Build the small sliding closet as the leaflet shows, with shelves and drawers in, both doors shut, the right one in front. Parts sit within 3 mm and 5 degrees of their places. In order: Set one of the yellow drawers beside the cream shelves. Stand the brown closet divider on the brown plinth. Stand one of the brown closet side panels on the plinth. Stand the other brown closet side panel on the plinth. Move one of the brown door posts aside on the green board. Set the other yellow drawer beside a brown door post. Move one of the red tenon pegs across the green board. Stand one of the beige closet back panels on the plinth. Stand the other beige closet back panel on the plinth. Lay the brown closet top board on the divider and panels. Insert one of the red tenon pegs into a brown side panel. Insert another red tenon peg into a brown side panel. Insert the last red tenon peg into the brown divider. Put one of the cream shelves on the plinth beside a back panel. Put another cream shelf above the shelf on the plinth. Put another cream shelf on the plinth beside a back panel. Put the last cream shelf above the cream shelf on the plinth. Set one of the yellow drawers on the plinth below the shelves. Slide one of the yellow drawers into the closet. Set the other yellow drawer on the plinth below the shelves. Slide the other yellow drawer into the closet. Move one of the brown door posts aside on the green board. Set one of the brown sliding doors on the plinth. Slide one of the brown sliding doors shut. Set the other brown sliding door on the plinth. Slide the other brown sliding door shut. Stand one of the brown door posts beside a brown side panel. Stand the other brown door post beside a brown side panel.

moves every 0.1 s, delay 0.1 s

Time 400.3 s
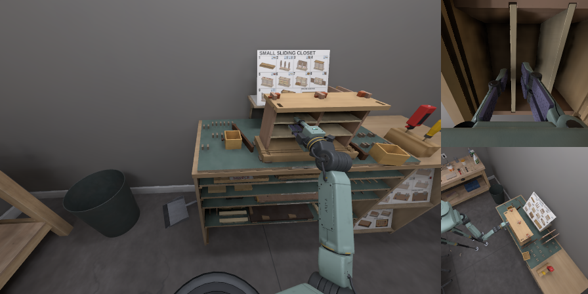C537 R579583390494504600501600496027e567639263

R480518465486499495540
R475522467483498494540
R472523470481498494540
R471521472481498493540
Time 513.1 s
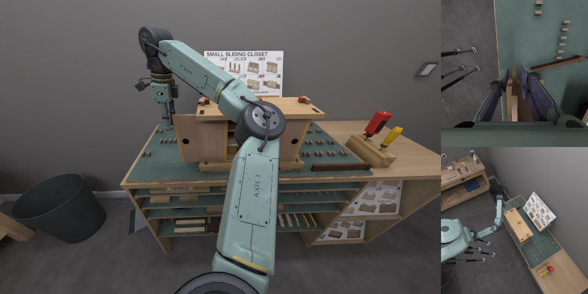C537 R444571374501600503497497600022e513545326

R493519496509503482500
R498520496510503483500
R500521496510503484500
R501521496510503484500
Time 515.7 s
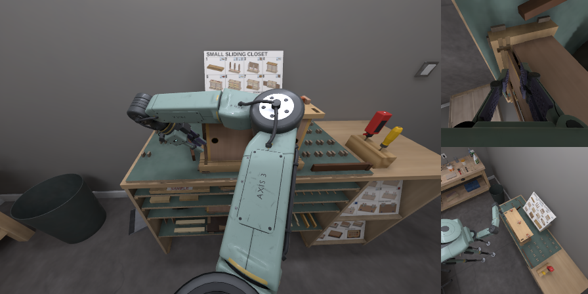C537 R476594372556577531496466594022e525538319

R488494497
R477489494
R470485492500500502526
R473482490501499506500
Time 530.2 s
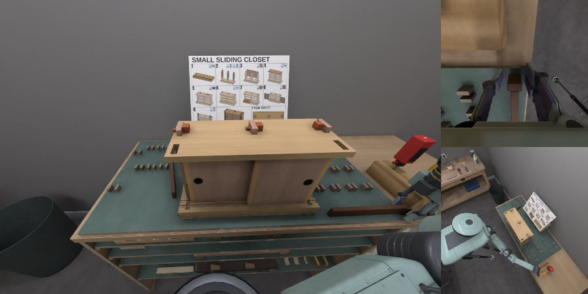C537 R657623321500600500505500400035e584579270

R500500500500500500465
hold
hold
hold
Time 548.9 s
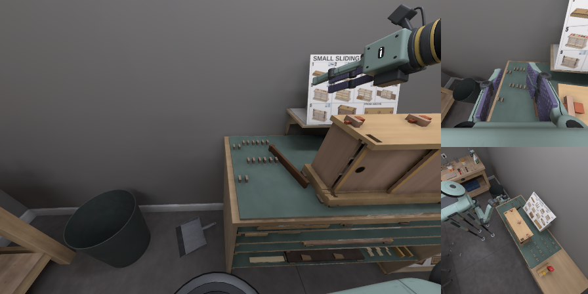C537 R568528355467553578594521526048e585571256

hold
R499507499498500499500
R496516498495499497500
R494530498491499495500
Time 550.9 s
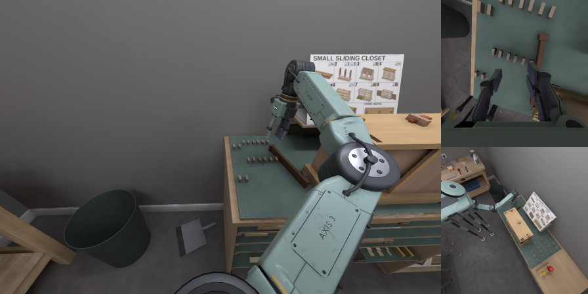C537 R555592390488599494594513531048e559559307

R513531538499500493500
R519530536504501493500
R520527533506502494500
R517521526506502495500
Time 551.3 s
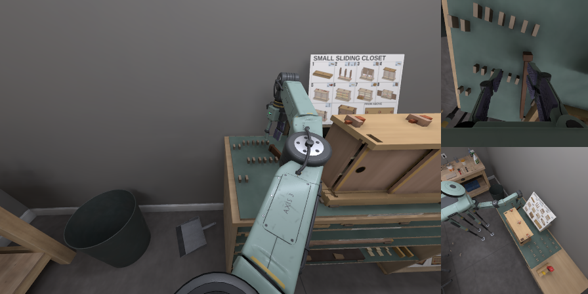C537 R562605405497600496596504529048e543564321

R511513518505501496500
R507507510
hold
hold
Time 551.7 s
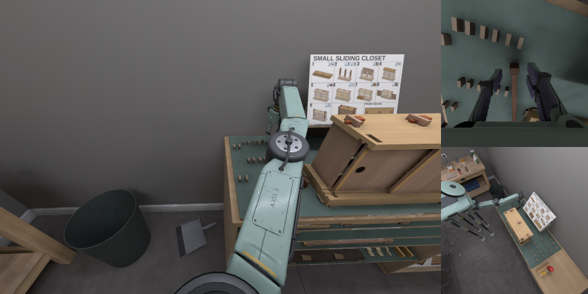C537 R564608409500600500596500529048e539566324

hold
R500500500
hold
hold
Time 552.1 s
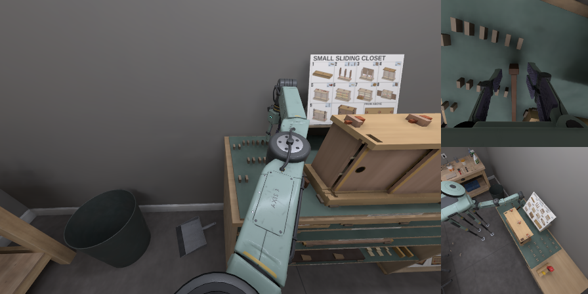C537 R564608409500600500596500529048e540566324

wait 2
R500507501
R499515501
R499524500
R500527500500500501500
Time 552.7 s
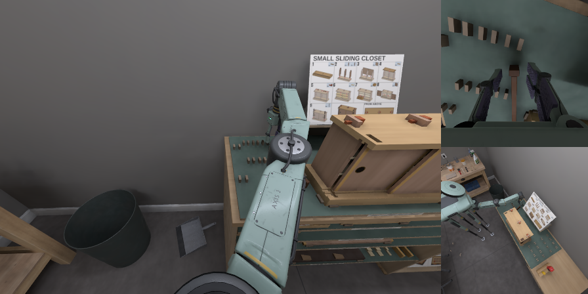C537 R564612409500600500596500529048e543568323

R500525500
R500519500
R500511500
R500507500
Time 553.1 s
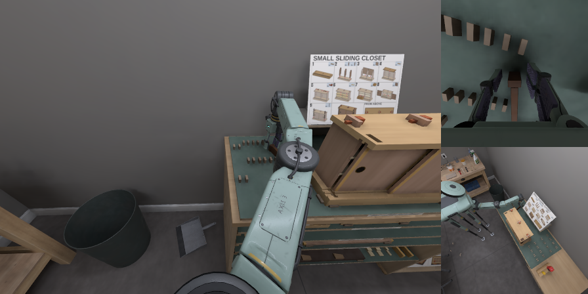C537 R564621409500600500596500529048e546572321

hold
hold
hold
R500500500500500500460
R500500500500500500460
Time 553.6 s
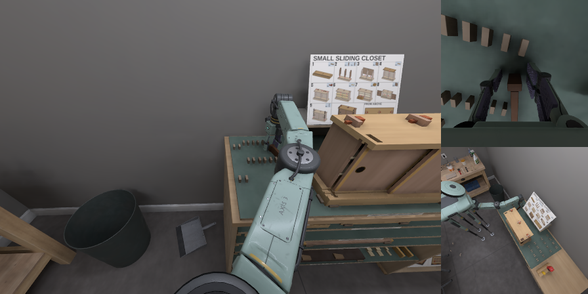C537 R564623409500600500596500529048e546573321

R500500500500500500460
R500500500500500500460
R500500500500500500463
hold
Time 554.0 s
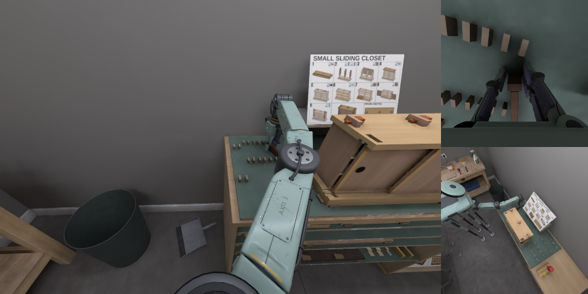C537 R564623409500600500596500529025e546573321

hold
hold
hold
hold
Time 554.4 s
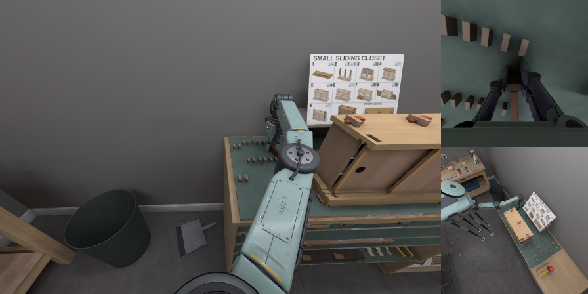C537 R564623409500600500596500529023e546573321

R501494499503500501500
R501487498506500502500
R502475495510500503500
R503466492514500504500
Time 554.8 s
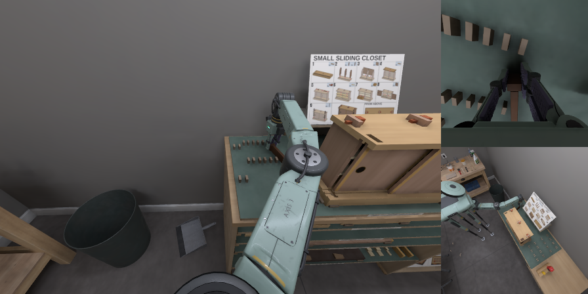C537 R564618408498600508596500529023e554571315

R504459488517500506500
R504457486518500506500
R504458484518500506500
R505459482518499506500
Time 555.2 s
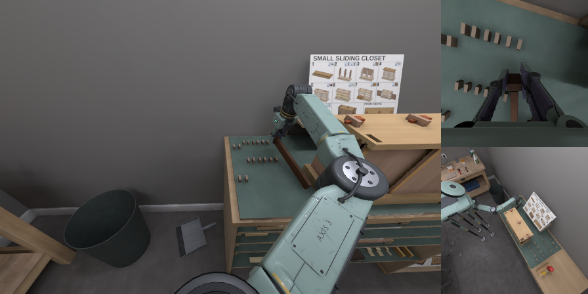C537 R566602404492595530596499529023e571567295

R507461480518499507500
R508462478518500507500
R508463475518500506500
R508464473517500506500
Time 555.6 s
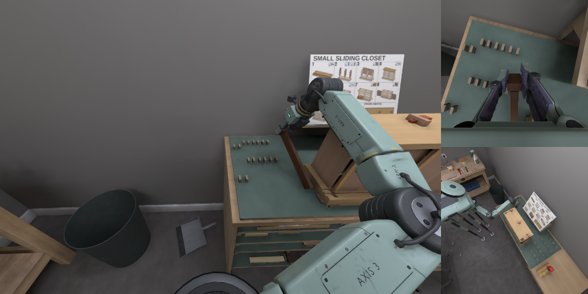C537 R569584393483581557596500529023e581569275

R507464474517500506500
R505464476516500505500
R500461480517500505500
R495457485517500505500
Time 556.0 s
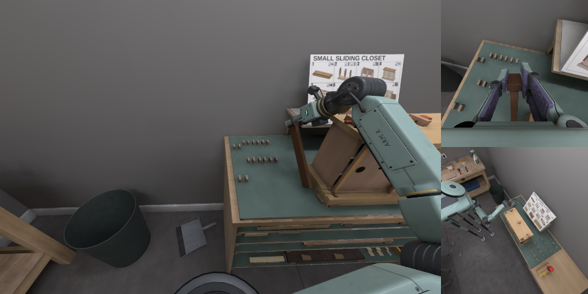C537 R571568383478563575596500528023e585575259

R488453490518500505500
R483450495518501505500
R480448498518501505500
R480448499518501505500
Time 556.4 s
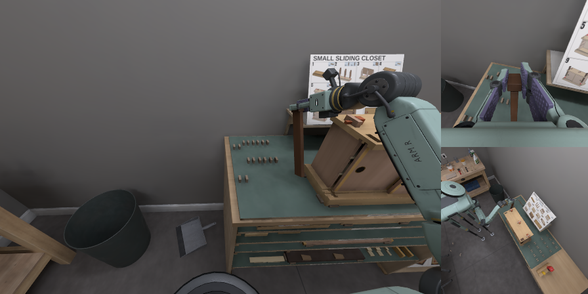C537 R566550380476543587596499527023e586577254

R479446499519501505500
R479448498518501505500
R479450498517502505500
R482454499516502505500
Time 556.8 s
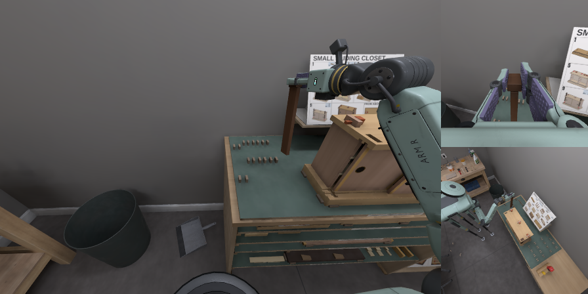C537 R557528380475517595597500525023e586576254

R487466499513501503500
R491477499509500502500
R496489500
hold
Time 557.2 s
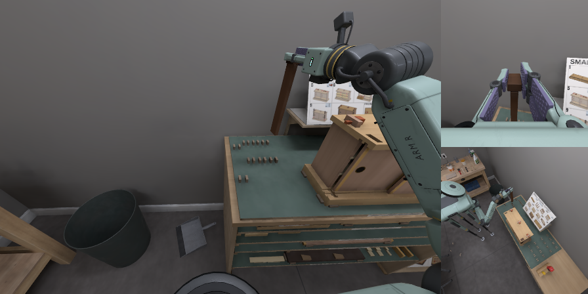C537 R551515379476500597597500524023e586575256

R500500500
hold
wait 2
B497499500
B489494499
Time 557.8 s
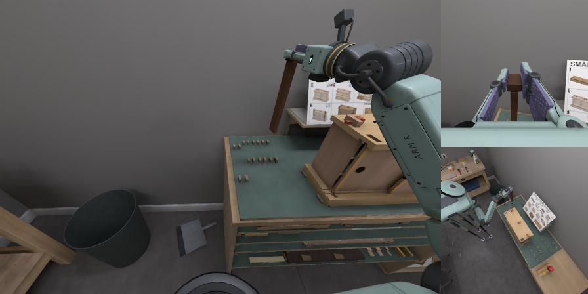C537 R551515379476500597597500524023e586575255

B476486498
B464479498
B454474497
B448471497
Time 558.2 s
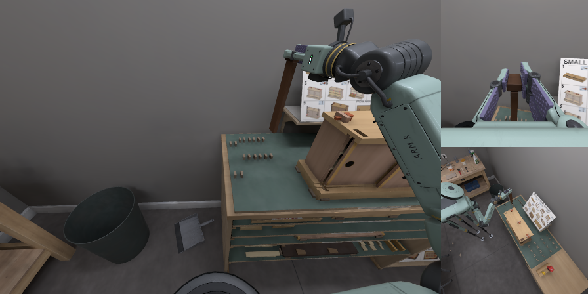C537 R551515380476500597597500524023e586575256

B446469497
B446469497
B451472496
B459477497
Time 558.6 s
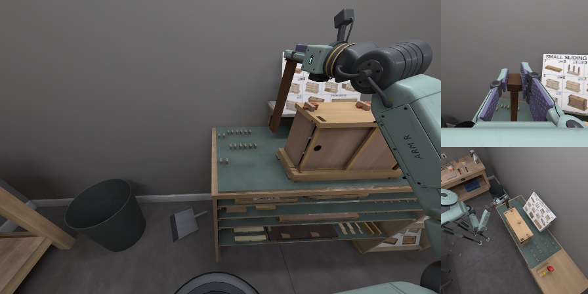C537 R551515379476500597597500524023e585575256

B469483498
B482489499
hold
hold
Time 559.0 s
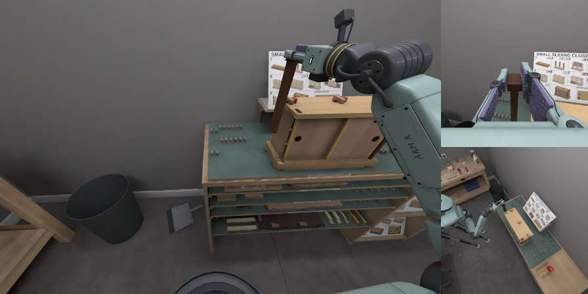C537 R551515379476500597597500524023e586575256

hold
hold
hold
hold
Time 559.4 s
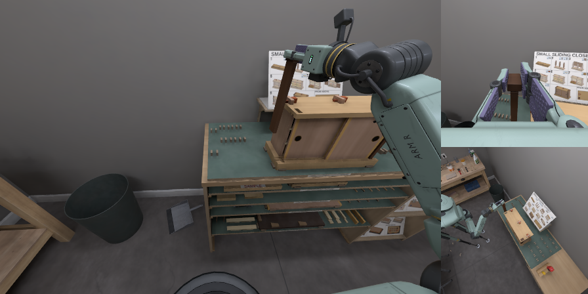C537 R551515379476500597597500524023e586575256

hold
hold
R498487496
R496473493
R496459491502500502500
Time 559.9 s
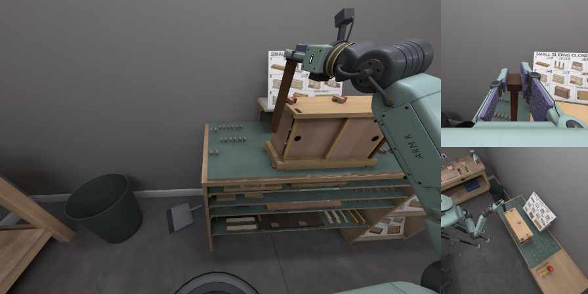C537 R551511378476500597597500524023e585572256

R498453491504500504500
R504456493504502505500
R512461496503505503500
R525472500500508500500
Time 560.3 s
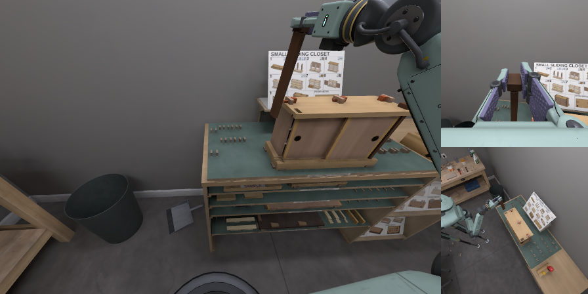C537 R551493375478495597597505522023e583562258

R536485504498511497500
R538496506497511496500
R529501505497509497500
R516504503498505498500
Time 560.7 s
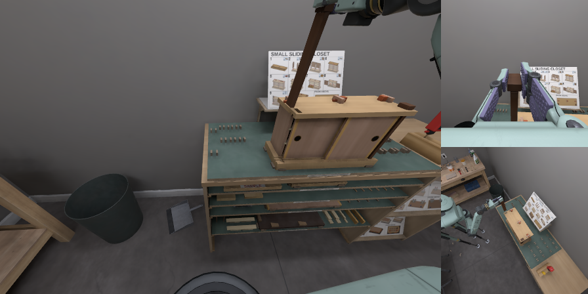C537 R566488377493500600600501507023e581555256

R505504501
R501503500
hold
hold
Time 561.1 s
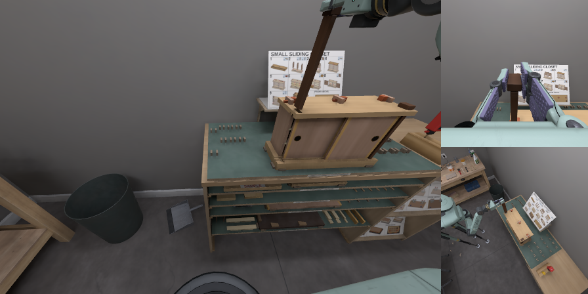C537 R568489378494500600600500506023e581556256

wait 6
R500501500
R499502501
R500503501499501499500
R500504501
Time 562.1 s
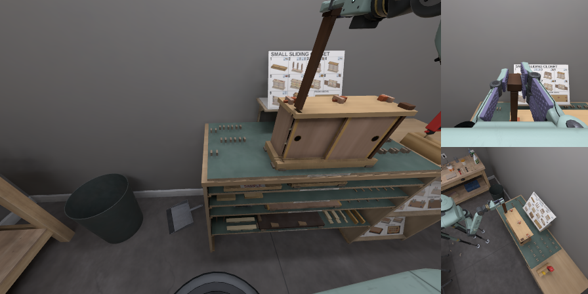C537 R568490378495501600600499505023e581556256

R499505500
R499506501
R500506501
R501506500
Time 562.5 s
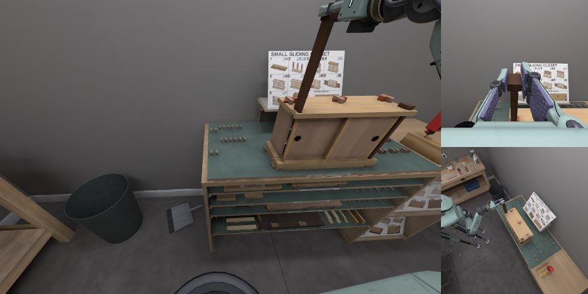C537 R567492378495501600600499505023e582557255

R501506500
R500506500
R499506500
R500506500
